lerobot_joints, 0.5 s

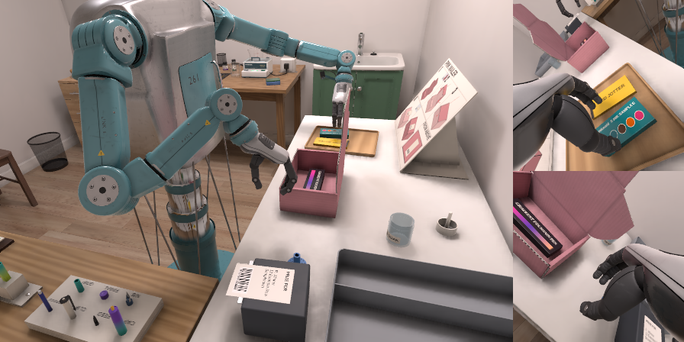R joints 14 37 -27 136 21 -94 38, 378 -201 133, -7 -1 -100, 99 11 -7, 44, tips 15 17 124, 21 76 125, 4 76 125. L joints 57 52 -60 55 111 -78 -97, 476 389 71, 0 -1 -100, -6 100 -1, 66, tips 15 -6 125, 21 -87 125, 4 -87 125. Torso joints 377. Base. Camera 563 -822 553, -29 81 -50, 95 30 -6
{"right_j1.pos": 14.3, "right_j2.pos": 36.7, "right_j3.pos": -26.6, "right_j4.pos": 136.0, "right_j5.pos": 21.1, "right_j6.pos": -94.2, "right_j7.pos": 38.0, "right_grip.pos": 46, "right_thumb_x.pos": 15.3, "right_thumb_y.pos": 17.2, "right_thumb_z.pos": 124.0, "right_index_x.pos": 21.1, "right_index_y.pos": 76.3, "right_index_z.pos": 125.0, "right_middle_x.pos": 4.2, "right_middle_y.pos": 76.4, "right_middle_z.pos": 125.5, "left_j1.pos": 56.6, "left_j2.pos": 52.0, "left_j3.pos": -60.5, "left_j4.pos": 54.6, "left_j5.pos": 111.0, "left_j6.pos": -77.7, "left_j7.pos": -96.8, "left_grip.pos": 68, "left_thumb_x.pos": 15.1, "left_thumb_y.pos": -6.2, "left_thumb_z.pos": 124.5, "left_index_x.pos": 21.4, "left_index_y.pos": -86.9, "left_index_z.pos": 125.2, "left_middle_x.pos": 4.1, "left_middle_y.pos": -86.9, "left_middle_z.pos": 125.0, "t1.pos": 377.0, "forward.pos": 0.0, "left.pos": 0.0, "turn_left.pos": 0.0}

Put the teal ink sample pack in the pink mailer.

{"right_j1.pos": 14.3, "right_j2.pos": 36.7, "right_j3.pos": -26.6, "right_j4.pos": 136.0, "right_j5.pos": 21.1, "right_j6.pos": -94.2, "right_j7.pos": 38.0, "right_grip.pos": 46, "right_thumb_x.pos": 15.4, "right_thumb_y.pos": 16.7, "right_thumb_z.pos": 124.1, "right_index_x.pos": 21.0, "right_index_y.pos": 76.8, "right_index_z.pos": 125.2, "right_middle_x.pos": 4.2, "right_middle_y.pos": 76.0, "right_middle_z.pos": 125.2, "left_j1.pos": 54.9, "left_j2.pos": 45.1, "left_j3.pos": -60.0, "left_j4.pos": 42.5, "left_j5.pos": 109.8, "left_j6.pos": -76.7, "left_j7.pos": -104.6, "left_grip.pos": 69, "left_thumb_x.pos": 15.2, "left_thumb_y.pos": -6.5, "left_thumb_z.pos": 124.5, "left_index_x.pos": 21.4, "left_index_y.pos": -87.1, "left_index_z.pos": 125.2, "left_middle_x.pos": 4.1, "left_middle_y.pos": -87.1, "left_middle_z.pos": 125.1, "t1.pos": 377.1, "forward.pos": -0.1, "left.pos": 0.2, "turn_left.pos": 0.0}
